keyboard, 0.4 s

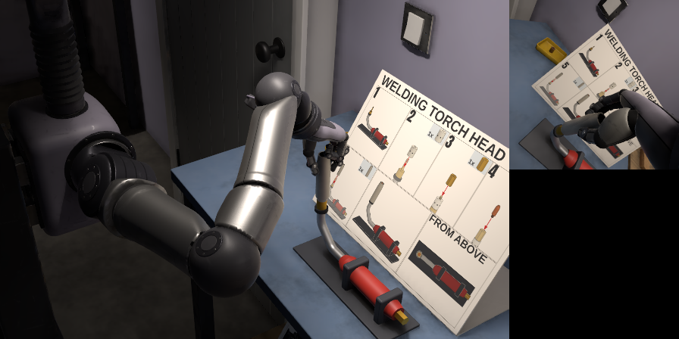R 113 696 981, 3 100 0, 86 -2 50, 18, tips 13 24 105, 20 54 105, 6 54 105, -8 36 47. Base. Camera 894, 0 58 81, 100 1 0

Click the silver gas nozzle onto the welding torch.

> d1 f9 x15
